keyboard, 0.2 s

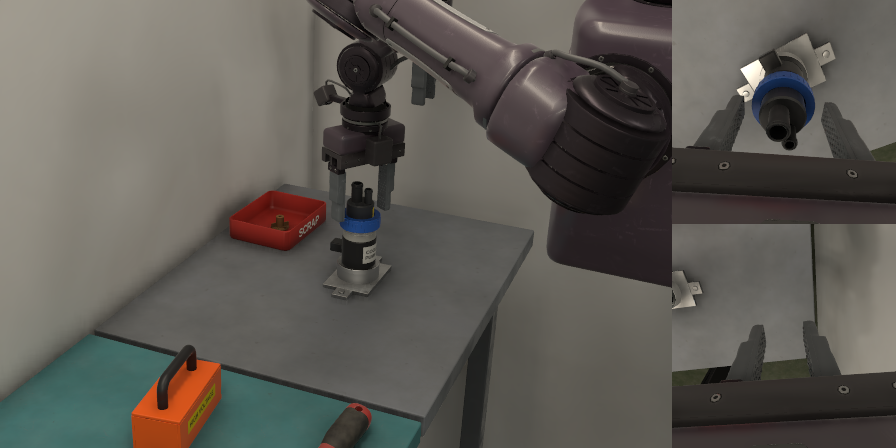R 151 447 1503, 0 100 0, 42 0 91, 34. L 52 553 1291, 0 100 0, 82 0 57, 70. Base. Camera 668, 1 41 91, 100 -3 0

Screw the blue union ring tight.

L> f2
